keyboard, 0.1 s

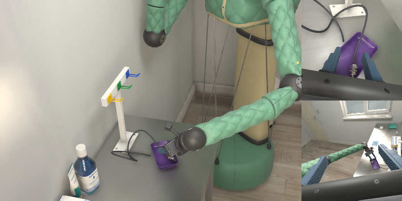R 89 473 1749, 16 29 -94, -99 -2 -17, 110. L -16 1102 1255, -52 65 56, 72 -1 69, 46. Camera 1179, -4 57 82, 100 7 0

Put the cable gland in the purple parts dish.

L> d3 r9 s4 k2 q2 l2 z24
